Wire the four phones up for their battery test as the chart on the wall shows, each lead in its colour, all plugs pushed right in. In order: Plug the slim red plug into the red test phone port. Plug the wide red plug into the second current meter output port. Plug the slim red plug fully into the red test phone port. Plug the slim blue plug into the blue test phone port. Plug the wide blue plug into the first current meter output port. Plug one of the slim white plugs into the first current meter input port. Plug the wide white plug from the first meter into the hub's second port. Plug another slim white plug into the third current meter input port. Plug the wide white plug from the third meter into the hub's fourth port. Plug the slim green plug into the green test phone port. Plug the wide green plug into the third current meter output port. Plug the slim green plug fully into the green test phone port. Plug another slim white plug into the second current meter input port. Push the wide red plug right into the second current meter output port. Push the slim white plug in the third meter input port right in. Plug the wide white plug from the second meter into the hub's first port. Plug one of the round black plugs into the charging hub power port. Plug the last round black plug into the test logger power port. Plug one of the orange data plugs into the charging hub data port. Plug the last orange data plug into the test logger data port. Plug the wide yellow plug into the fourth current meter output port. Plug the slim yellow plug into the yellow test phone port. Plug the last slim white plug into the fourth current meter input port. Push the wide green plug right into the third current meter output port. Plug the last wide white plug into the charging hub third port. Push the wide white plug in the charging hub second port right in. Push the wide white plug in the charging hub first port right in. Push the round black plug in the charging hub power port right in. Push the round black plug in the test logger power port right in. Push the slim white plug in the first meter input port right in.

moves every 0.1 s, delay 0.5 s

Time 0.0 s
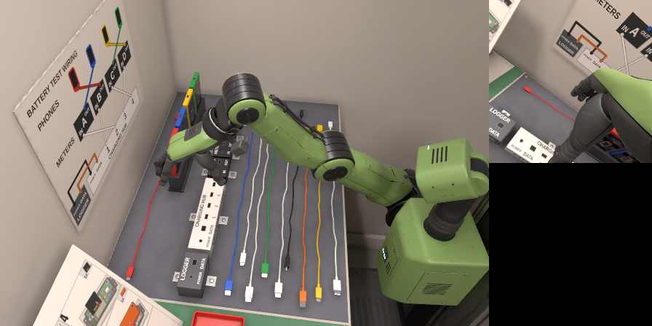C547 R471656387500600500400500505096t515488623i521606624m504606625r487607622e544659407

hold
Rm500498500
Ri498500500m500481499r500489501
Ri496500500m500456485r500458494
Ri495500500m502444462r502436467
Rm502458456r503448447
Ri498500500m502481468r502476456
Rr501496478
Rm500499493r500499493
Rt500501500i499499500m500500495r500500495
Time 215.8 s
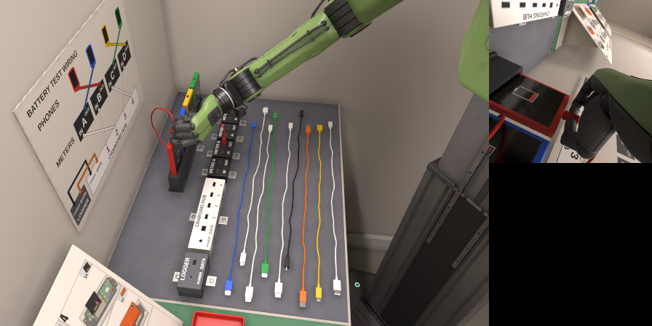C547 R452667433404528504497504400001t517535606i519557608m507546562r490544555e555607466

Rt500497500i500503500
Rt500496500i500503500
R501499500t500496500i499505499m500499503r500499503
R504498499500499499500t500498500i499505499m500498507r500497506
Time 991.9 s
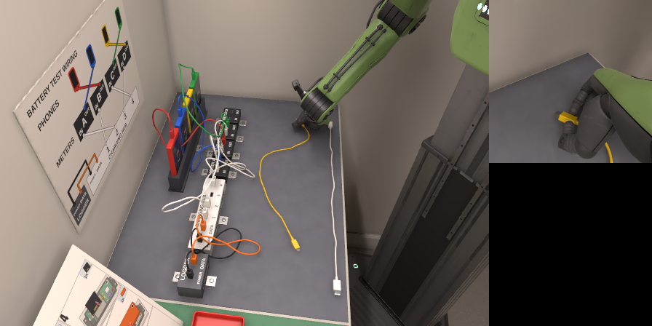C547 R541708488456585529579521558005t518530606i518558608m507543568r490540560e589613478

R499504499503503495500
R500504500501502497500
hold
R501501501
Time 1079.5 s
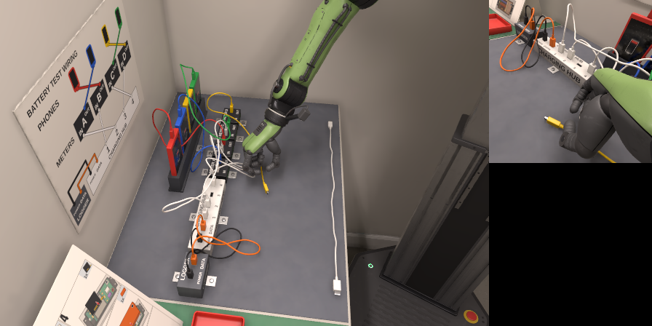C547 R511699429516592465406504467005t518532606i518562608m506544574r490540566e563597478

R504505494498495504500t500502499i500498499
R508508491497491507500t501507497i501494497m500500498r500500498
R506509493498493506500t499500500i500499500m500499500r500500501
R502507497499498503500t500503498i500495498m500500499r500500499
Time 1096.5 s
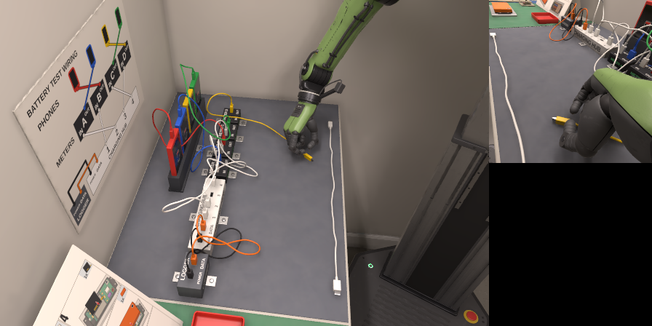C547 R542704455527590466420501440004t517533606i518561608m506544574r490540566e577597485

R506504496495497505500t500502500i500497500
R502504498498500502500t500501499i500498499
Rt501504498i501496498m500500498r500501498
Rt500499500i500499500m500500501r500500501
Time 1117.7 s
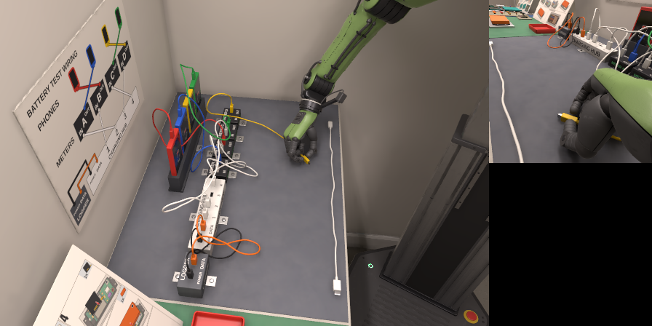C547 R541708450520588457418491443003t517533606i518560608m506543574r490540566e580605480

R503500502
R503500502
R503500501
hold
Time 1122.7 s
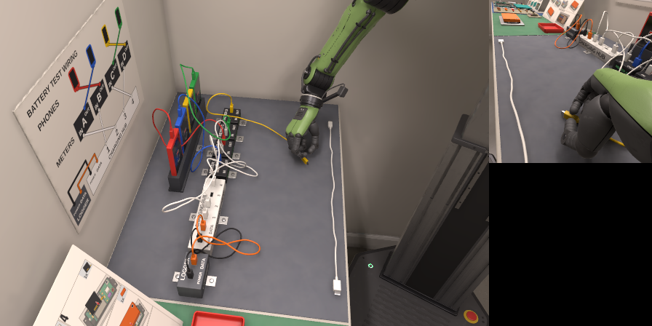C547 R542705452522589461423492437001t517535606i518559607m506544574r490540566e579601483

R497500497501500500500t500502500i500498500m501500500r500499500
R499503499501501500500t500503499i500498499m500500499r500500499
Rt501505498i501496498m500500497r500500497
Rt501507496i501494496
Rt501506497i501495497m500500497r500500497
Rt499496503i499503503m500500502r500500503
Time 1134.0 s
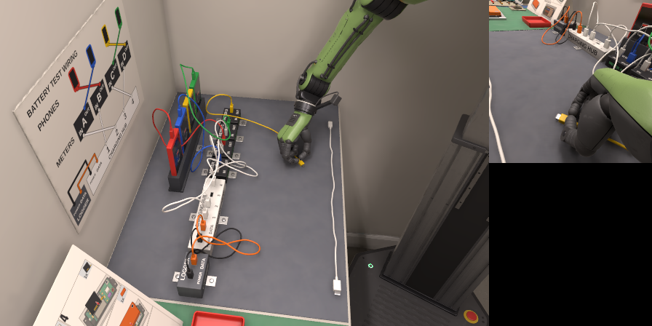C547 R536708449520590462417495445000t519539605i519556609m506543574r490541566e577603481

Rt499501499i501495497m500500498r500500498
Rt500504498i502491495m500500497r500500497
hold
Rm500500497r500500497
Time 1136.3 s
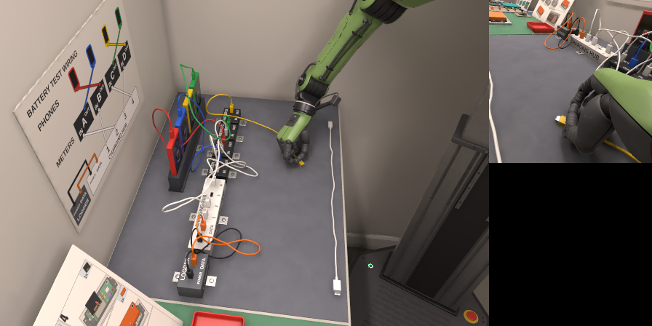C547 R535708448518590460419490442000t519543604i520553607m507545563r490543555e578605479

Rt500506497i501493496m499500500r500501500
Rt500506498m500501498r500501498
R501500499i501494497m500500498
Rt500503499i500497498m500500501r500499501
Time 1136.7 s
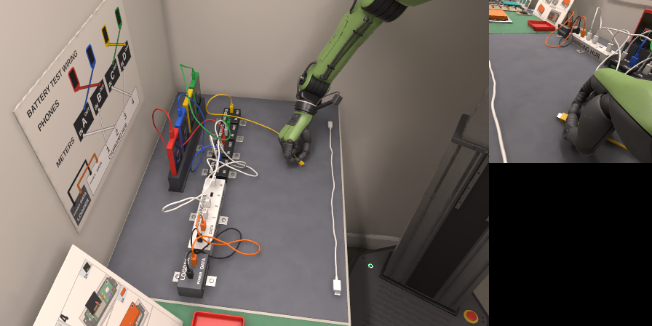C547 R537708449519590461419491442000t518542604i519555607m507545564r490542557e578604480

Rt499496501i499502500m500499505r500498506
Rt499492502i499506501m500499507r500498507
Ri499506501m500500504r500498507
Rt499492503i499505501m500500502r500499504
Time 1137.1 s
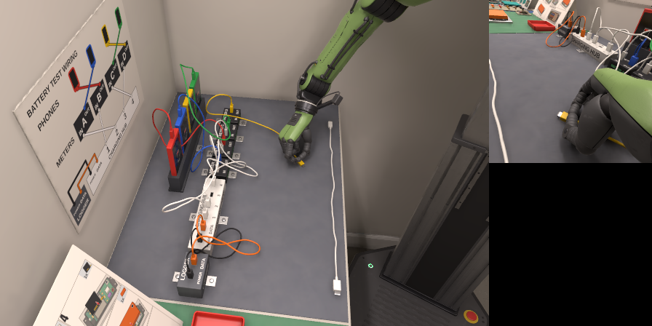C547 R537708449519590461419491442000t518542604i519553606m506545565r490543557e578604480

Rt499493503i499503501m500500502
Rt499493503i499503501m500500503
Rt499494503
Rt499495503i500501500m500500502
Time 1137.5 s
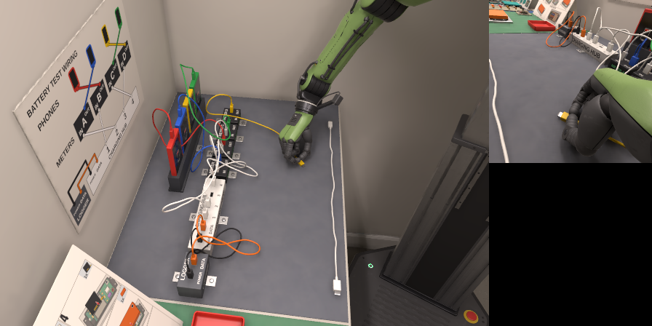C547 R537708449519590461419491442000t518539604i519557607m506543570r490541563e578604480

Rt499497503i500499500
R500500499500500500500t499500501
Rt500503499
R500499500
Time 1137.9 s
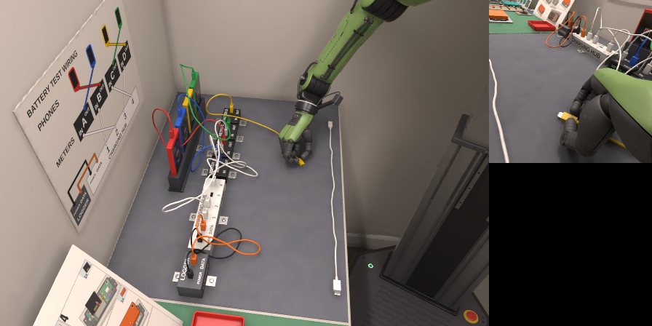C547 R537708449519590461419491442003t518534605i518561608m506543573r490540566e578604480

hold
hold
Rt500501500
hold
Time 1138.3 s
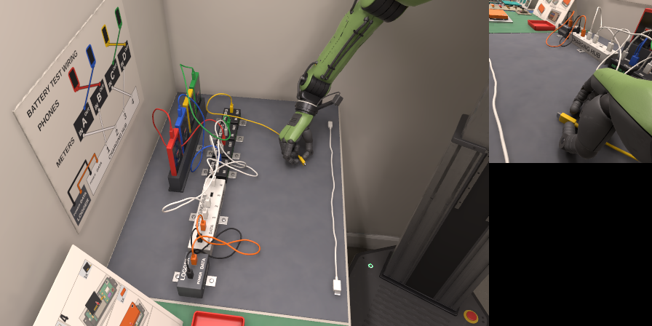C547 R537708449519590461419491442006t517530608i518561608m506543574r490540566e578604480

R501498500500499500500
R501496500500498500500
R502495501500497500500
R502494501500497500500
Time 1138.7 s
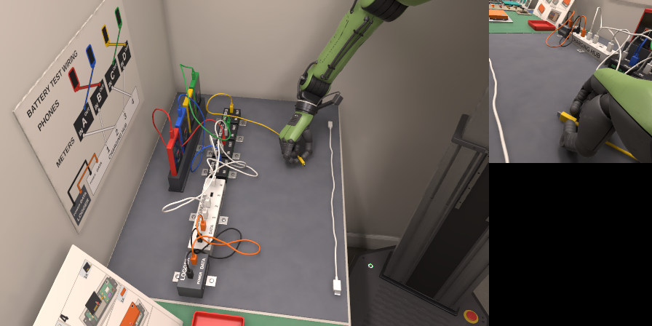C547 R537708449519590461419491442004t517533607i518561608m506543574r490540566e578604480

R502495501500497500500
R502496501
hold
hold
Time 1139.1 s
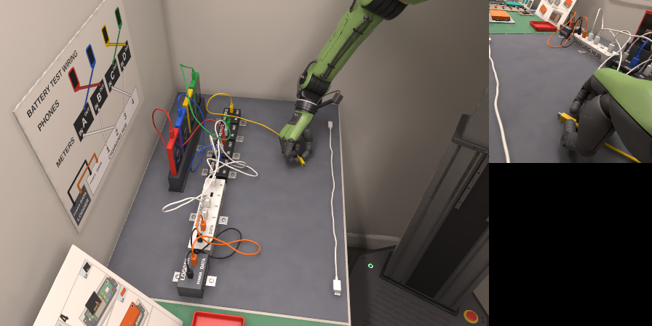C547 R537707449519590461420491440003t517534607i518561608m506543574r490540566e578603481

R500500499500500500500
hold
hold
hold
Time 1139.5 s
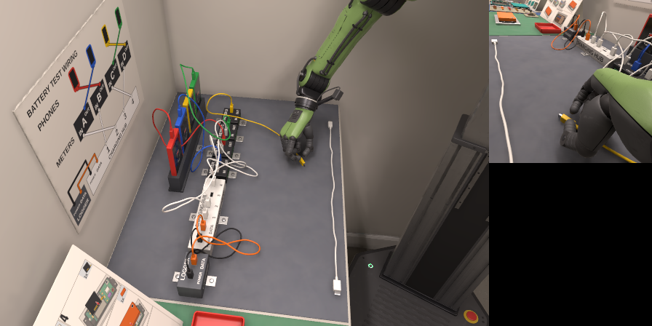C547 R538705449521590462422492438003t517534607i518561608m506543574r490540566e577601482

R502500500
R504501500t501502498i501497498m500500499
R504501500500501499500t500502500i500497500m500501500
R502500500t500501499i500498499
Rt500504498i500496498m500500498r500501498
Rt500499500i500499500m500500501r500501500
R500500500t500502499i500497499m500500499r500500499
R500502500t500498501i500501501m500500502r500500501
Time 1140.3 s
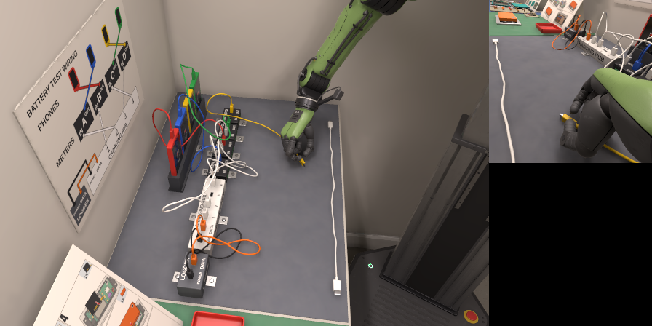C547 R539705449521590462422492438002t517534606i518560608m506543574r490540566e578601482

R500504500500502501500t500503499i500497499m500500499r500500499
R499504500t500500501i500500501m500500501r500500501
R498502499500501500500t500503499i500497499m500500499r500500499
R497500498500501500500t500499501i500502501m500500501r500500501
R496500498
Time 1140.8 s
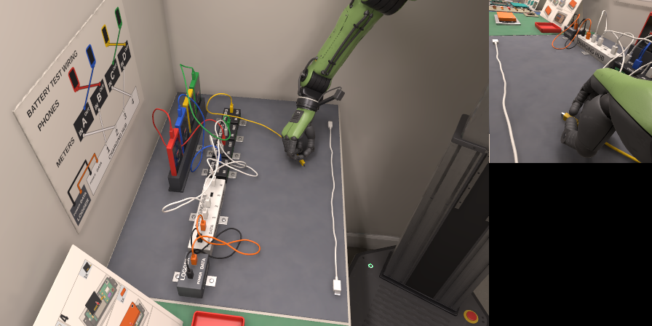C547 R539705449521590462422492438000t518536605i519557607m507543573r490541565e578601482

R496500499
R496500499500501500500
R497501498i499501501
R497501498
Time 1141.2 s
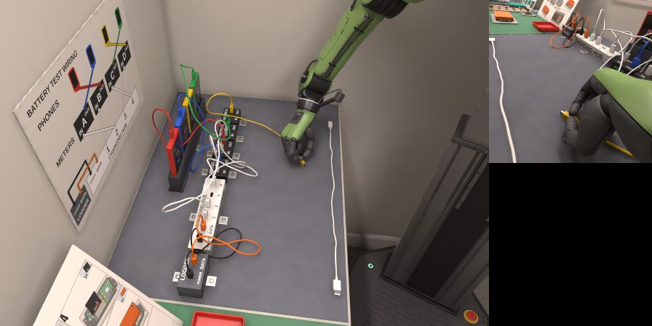C547 R539707449520590461421492440000t518538605i519555607m507543573r490540565e578603481

R497501498500501500500
R497501499
R498501499500501500500
R498501499
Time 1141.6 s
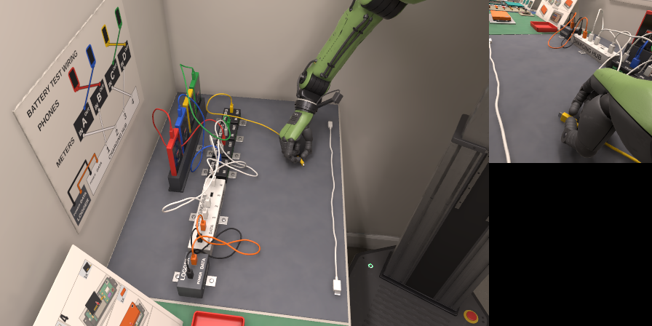C547 R537707449520590461420492441000t518537606i519557607m507543574r490540566e578603481

R498501499500501500500
R498502499t500500501
R498502499
R497501498500501500500
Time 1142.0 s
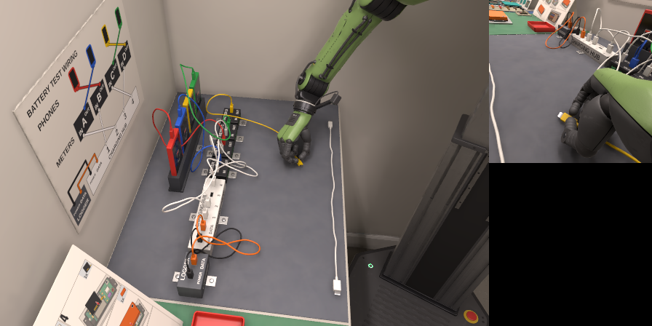C547 R536707448519590460419492442000t518537606i518557608m507543574r490540566e577604480

R496501498
R496501498t498499502
hold
Rt497500502
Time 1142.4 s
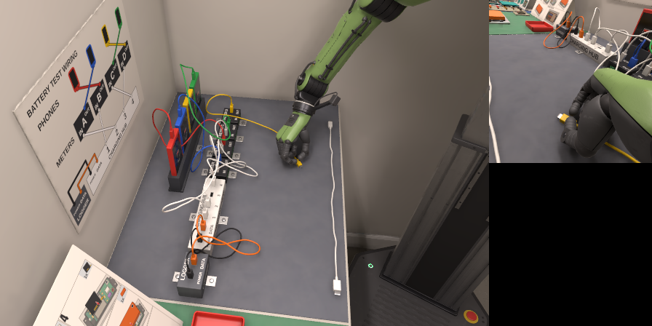C547 R535707448518590460418491443000t518537605i518557608m507543574r490540566e577604480

Rt497499502
Rt496499502
Rt498502501i501495500
Rt499503501
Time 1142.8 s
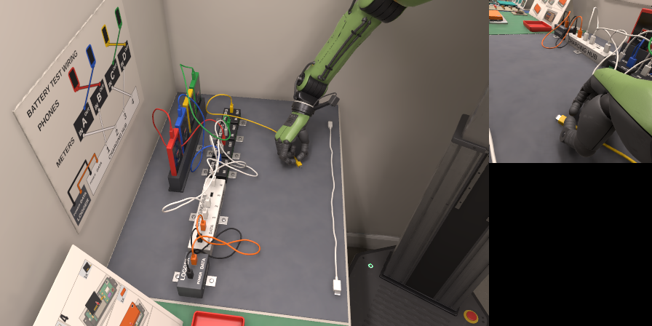C547 R534707447518590460418492444000t519537606i518557608m507543574r490540566e577604480

Ri501495500
Rt499503501i500497500
Rt499500500i500499499
R502501499t499500499i500496497
R504501500t499503498i501493496m500500497r500500497
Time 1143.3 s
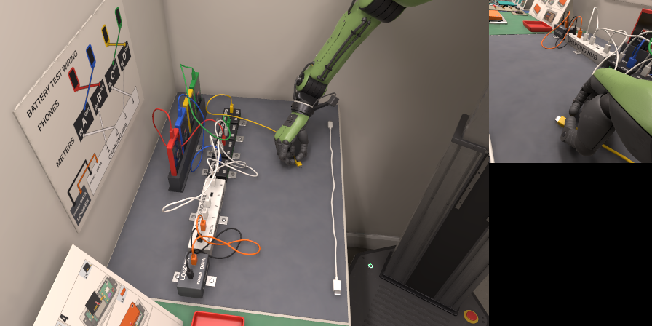C547 R534707447518590460418491444000t518538606i518557608m507543574r490540566e577604479

R505501502500501498500t500507497i502491495
R506500503499503496500i502491495m500500497r500500497
R506501504499505495500m500500497r500500497
R506501504499506494500m500500497
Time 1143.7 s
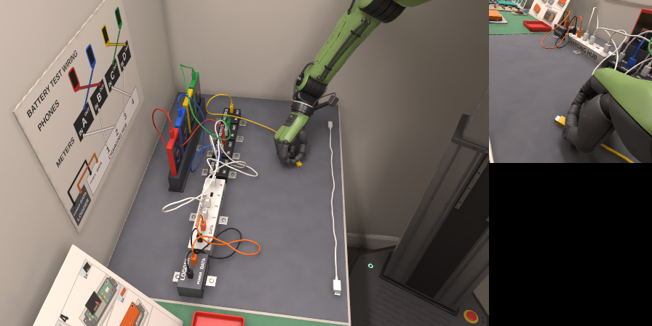C547 R534707447518590460418491444000t519541606i519553609m507543574r490540566e577604479

R504501503499505496500m500500497r500500497
R502502501m500500497r500501497
Rm500500497
Rm500500497r500501497
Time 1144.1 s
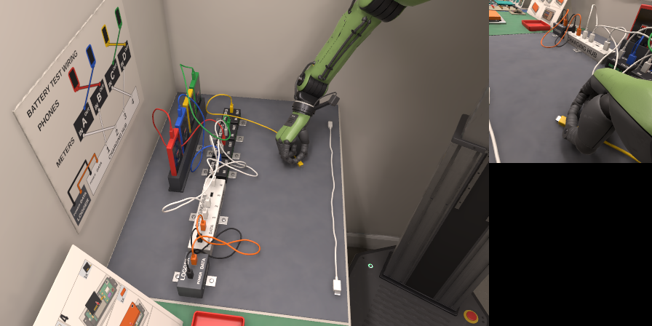C547 R535707448520589459416494446000t518542605i519552608m507543571r490541563e577604480

Rm500500497r500501498
Rm500501498r500501498
Rr500501499
R503501501t500504498i501495497m500500502r500500502
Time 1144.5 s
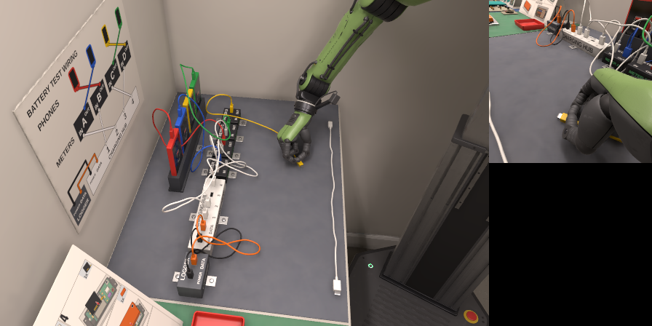C547 R536708448522587456413497450000t518542605i519552607m507544567r490541559e578604480

R504501502t500499500i500501499m500497504r500498506
R504501502500500500500t499495501i499505500m499499506r500498507
Ri499506501r500499506
Ri499506502m500500504r500499505
Rt499496502i499505502m500500502
R499500500500500500500t499496502m500500502r500500502
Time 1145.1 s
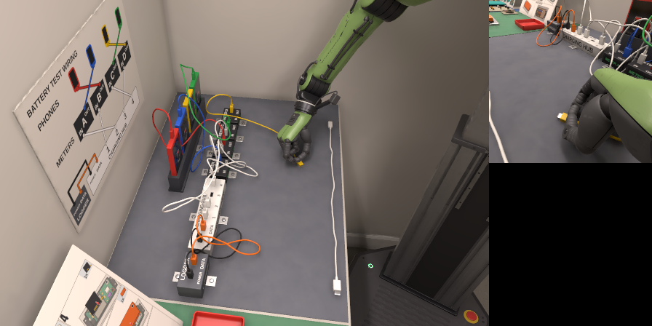C547 R536708448522587457413497450000t518542605i519552607m507544565r490542557e578604480

Rt500498501i499504502m500500502
Rt501500500m500500502
Rt500501500m500500502
Rt500498500i499505502m500501502
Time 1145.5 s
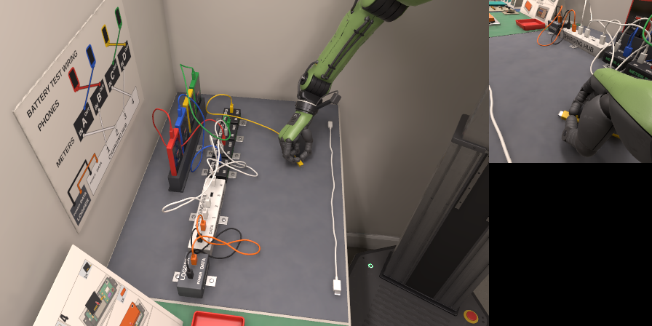C547 R537708449522587456413497450000t518538605i519557607m506543571r490540565e578604480

R501500500i499505502
R502500500
Ri499504503
hold
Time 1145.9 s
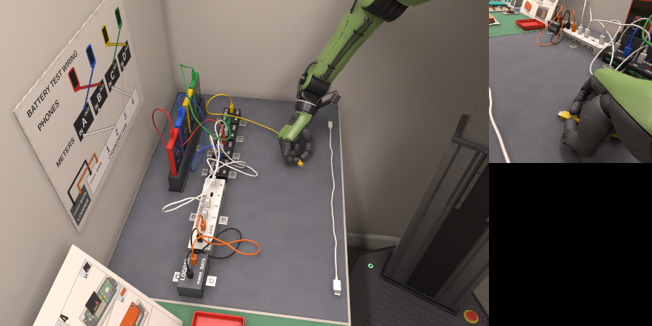C547 R537708449522587456413497450000t518536607i518558607m506543573r490540566e578604480

hold
R500500500499499501500
R500500500497497503500
R501500499495497505500
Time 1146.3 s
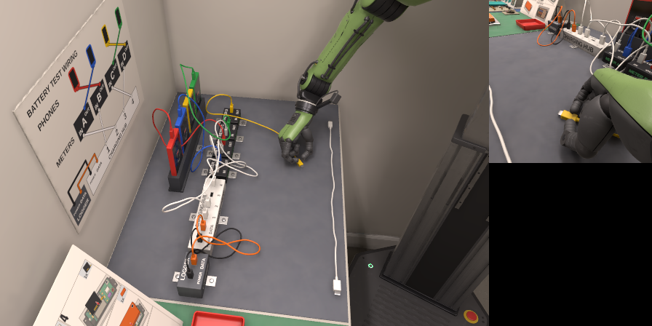C547 R537708449522587456414497450003t517534607i518561607m506543574r490540566e578604480

R501500498493497506500
R501500497493498506500
R501501497493498506500
R501501498495499504500i499501501
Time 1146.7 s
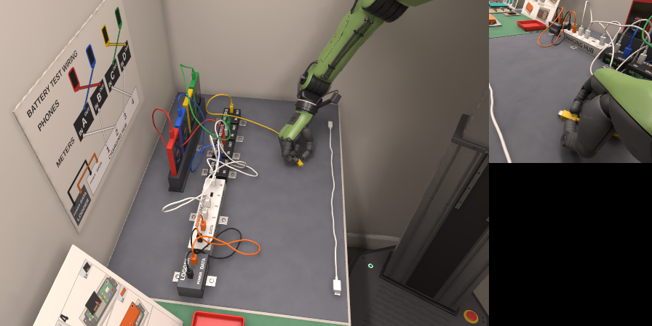C547 R537707449522587456414495449003t517534607i518561608m506543574r490540566e578604480

R501500499i500499499
Ri500497498
hold
Ri500498499
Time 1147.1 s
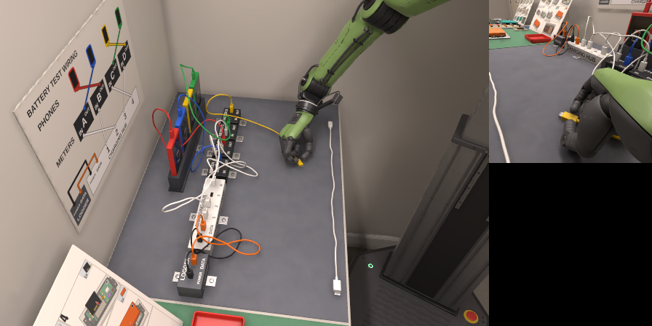C547 R537707448516584448417483447004t517533607i518562609m506543574r490540566e579609476

hold
hold
hold
hold
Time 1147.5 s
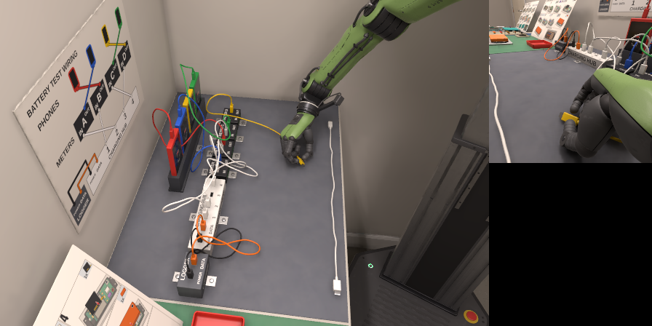C547 R537708448514583446418479447004t517533607i518562609m506543574r490540566e580612474

hold
R500500500501500499500
R501501500502501498500
R501502500
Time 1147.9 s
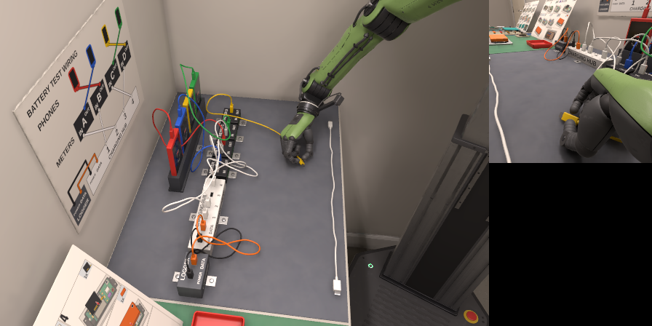C547 R537708448514583446418479447003t517534607i518561608m506543574r490540566e580612474

hold
hold
hold
R500501500502501498500
